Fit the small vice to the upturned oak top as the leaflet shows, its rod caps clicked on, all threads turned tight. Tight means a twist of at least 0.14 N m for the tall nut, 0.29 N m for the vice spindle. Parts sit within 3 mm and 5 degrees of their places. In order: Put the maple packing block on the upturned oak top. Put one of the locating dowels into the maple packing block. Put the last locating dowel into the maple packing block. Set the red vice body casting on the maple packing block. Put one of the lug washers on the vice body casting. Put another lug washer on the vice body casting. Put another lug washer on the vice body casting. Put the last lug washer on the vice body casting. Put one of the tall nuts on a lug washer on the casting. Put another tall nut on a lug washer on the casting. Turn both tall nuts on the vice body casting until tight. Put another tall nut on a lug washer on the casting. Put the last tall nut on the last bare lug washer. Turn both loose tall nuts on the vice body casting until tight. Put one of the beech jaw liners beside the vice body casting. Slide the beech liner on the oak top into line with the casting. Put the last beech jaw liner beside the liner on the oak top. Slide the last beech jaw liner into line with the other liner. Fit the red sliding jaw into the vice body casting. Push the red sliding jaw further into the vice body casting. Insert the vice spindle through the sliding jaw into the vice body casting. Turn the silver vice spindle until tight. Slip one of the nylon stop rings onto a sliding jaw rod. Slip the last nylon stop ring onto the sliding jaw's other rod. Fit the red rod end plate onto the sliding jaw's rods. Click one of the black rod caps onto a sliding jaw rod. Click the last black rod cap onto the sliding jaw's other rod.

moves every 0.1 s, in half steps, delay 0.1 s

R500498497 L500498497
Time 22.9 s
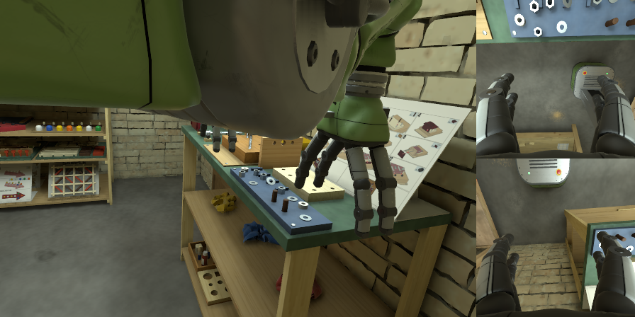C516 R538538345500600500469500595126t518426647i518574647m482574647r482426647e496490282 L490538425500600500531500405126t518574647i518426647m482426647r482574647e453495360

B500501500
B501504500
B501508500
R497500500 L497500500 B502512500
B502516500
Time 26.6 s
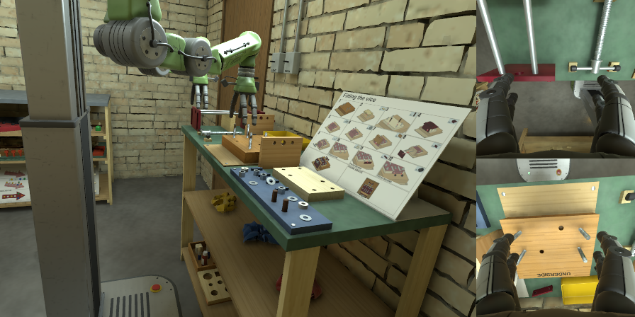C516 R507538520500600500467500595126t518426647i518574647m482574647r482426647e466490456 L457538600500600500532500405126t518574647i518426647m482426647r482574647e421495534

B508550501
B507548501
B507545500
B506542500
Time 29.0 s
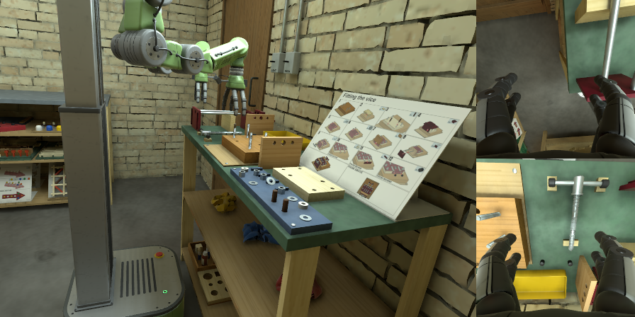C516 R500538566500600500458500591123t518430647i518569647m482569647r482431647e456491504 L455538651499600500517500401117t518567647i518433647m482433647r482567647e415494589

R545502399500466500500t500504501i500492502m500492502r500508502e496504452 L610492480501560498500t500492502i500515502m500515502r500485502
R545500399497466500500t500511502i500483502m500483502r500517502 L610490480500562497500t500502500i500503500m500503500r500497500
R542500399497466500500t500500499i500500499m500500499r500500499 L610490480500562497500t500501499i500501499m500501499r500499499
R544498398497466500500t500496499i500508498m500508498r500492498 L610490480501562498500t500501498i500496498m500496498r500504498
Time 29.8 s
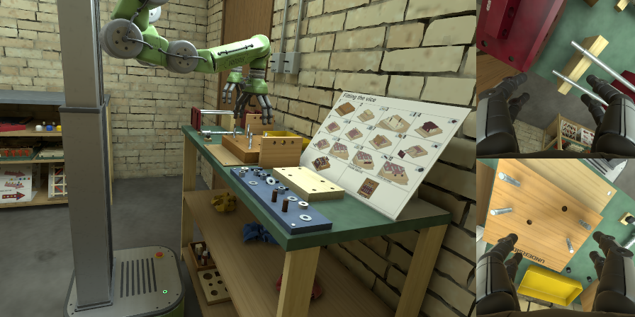C516 R519539524500600501420499560120t518432647i518568647m482568647r482432647e453490486 L502535643499600499434499425091t518556647i518448647m482448647r482552647e442489598

R545498399499466502500 L598502483501554496500i500496500m500496500
R545498399497464500500 L578510486502544497500
R544496398497464500500 L561516488502534497500
R542496397500464500500 L535522493502522497500
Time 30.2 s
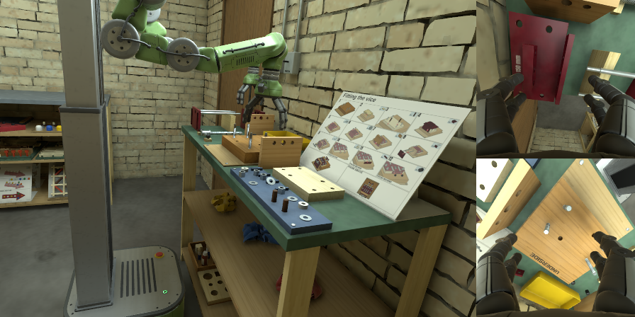C516 R529538503498600500407498537121t518431647i518568647m482568647r482432647e457488481 L523536639499600500410499455102t518559646i518441647m482441647r482558646e457485601

R542498397500466500500 L514524498t500500501
R541502398500466500500 L500516500500502497500
R541504401500464500500
R543514402500464500500
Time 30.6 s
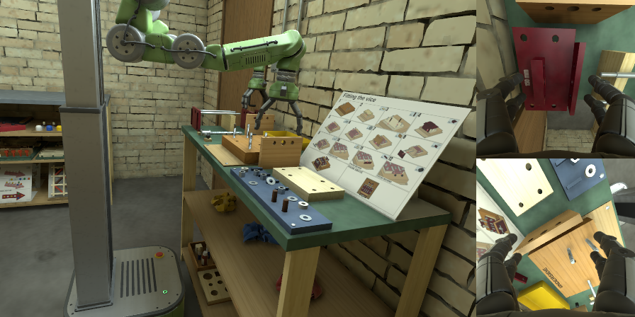C516 R538539481497600501401497512121t518431647i518568647m482568647r482432647e463486476 L528540638500600500406500465103t518559647i518441647m482441647r482558646e461485601

R542526404500466497500
R539538407500468497500
R538544409501468496500
R535548419499470494500
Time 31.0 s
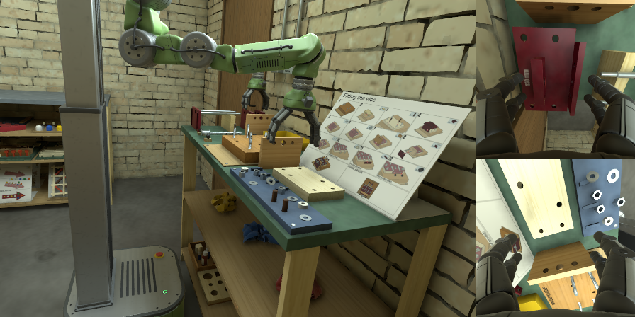C516 R547544461496600501401496487121t518431647i518568647m482568647r482432647e472485470 L528540639500600500406500465102t518559647i518441647m482441647r482558646e460485601

R530552430498474493500
R522550447499482494500
R514546461499486494500
R508536479498492496500
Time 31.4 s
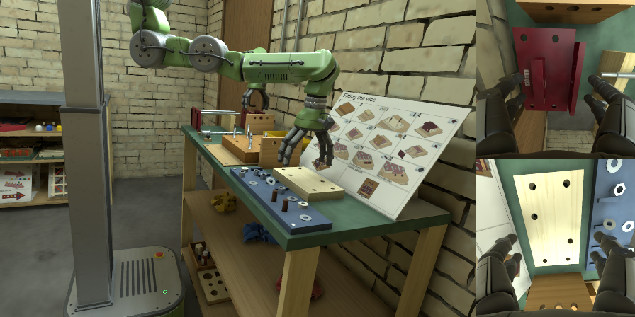C516 R554555445498600501405499469121t518431647i518568647m482568647r482432647e479487463 L528540638500600500406500465102t518559647i518441647m482441647r482558646e460486601

R503528492
R500514500
hold
hold
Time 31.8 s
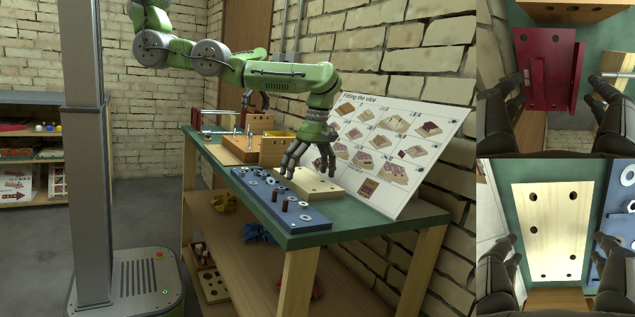C516 R555561442500600500406500465121t518431647i518568647m482568647r482432647e480490462 L528540639500600500406500465102t518559647i518441647m482441647r482558646e460485601

hold
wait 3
R496498499 L496498499
hold
hold
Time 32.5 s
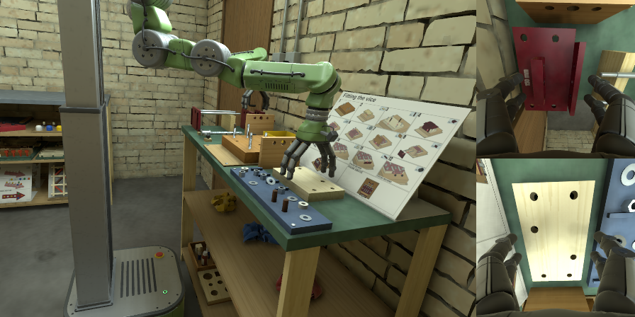C516 R555561442500600500406500465121t518431647i518568647m482568647r482432647e480490462 L528540638500600500406500465102t518559647i518441647m482441647r482558646e460486601

hold
R496514505
R495530506500498500500
R496532505
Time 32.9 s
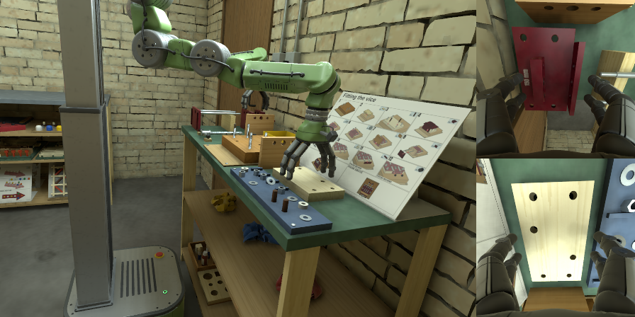C516 R555562443500600500406500465121t518431647i518568647m482568647r482432647e480490462 L528540638500600500406500465102t518559647i518441647m482441647r482558646e460486601

R499524502
R498512499
hold
hold
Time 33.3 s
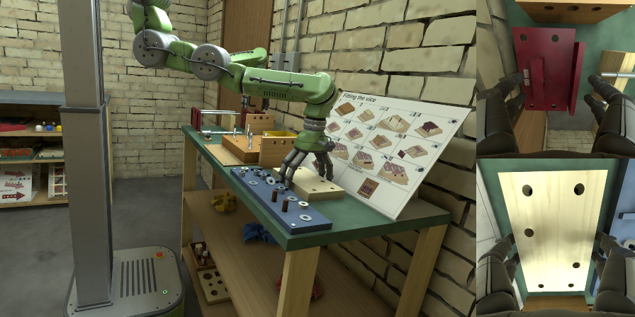C516 R555568443500600500407500464121t518431647i518568647m482568647r482432647e481493462 L528540638500600500406500465102t518559647i518441647m482441647r482558646e460486601

hold
Rt500505500i500495500m500495500r500505500
hold
Ri500495500m500495500r500505500
Rt500498500i500495500m500495500r500499500
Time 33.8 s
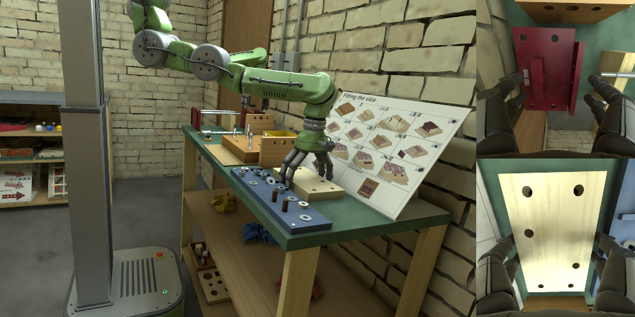C516 R555568443500600500407500464114t518435647i518565647m482565647r482435647e480493462 L528540638500600500406500465102t518559647i518441647m482441647r482558646e460486601

R497498500i500499500m500495500r500499500
Rt500509502i500485503m500485503r500516503
Rt500522503i500468502m500469502r500535502
Rt500532501i500455498m500455498r500549498
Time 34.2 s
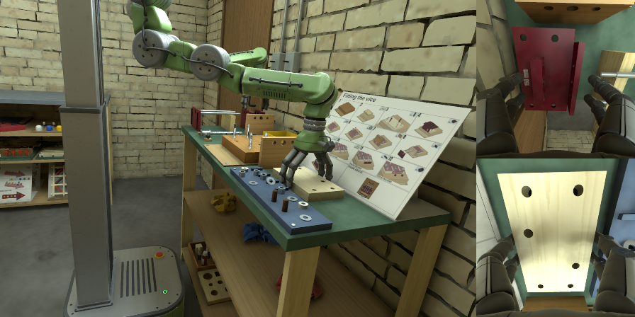C516 R555568443500600500407500465110t518435647i518561647m482561647r482435647e480493462 L528540638500600500406500465102t518559647i518441647m482441647r482558646e460486601

Rt500530501i500455497m500455497r500547498
hold
Rm500454497
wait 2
R497480500
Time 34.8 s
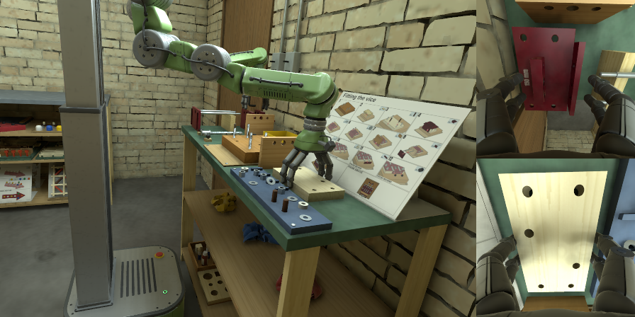C516 R555568443500600500407500465108t518437647i518561647m482561647r482437647e480493462 L528540638500600500406500465102t518559647i518441647m482441647r482558646e460486601

R495460504
R488432509
R477414518502500501500
R468400529502500504500
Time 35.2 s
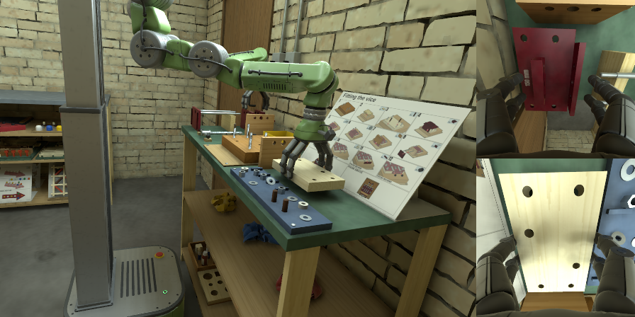C516 R553558444500600500407500465108t518437647i518561647m482561647r482437647e478491463 L528540638500600500406500465102t518559647i518441647m482441647r482558646e460486601

R462400541501500506500
R458414553500500507500e476476522
R455432564501500508500e478492523
R453454580501500508500e476512529 Le503498502
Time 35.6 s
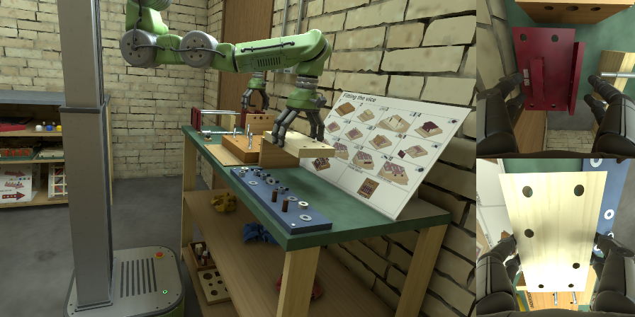C516 R545540454497600500407498465108t518437647i518561647m482561647r482437647e472485467 L528540638500600500406500465102t518559647i518441647m482441647r482558646e460486601

R451472593500498507500
R451488603500498507500
R453494607498498506500
R456500607 L496498499
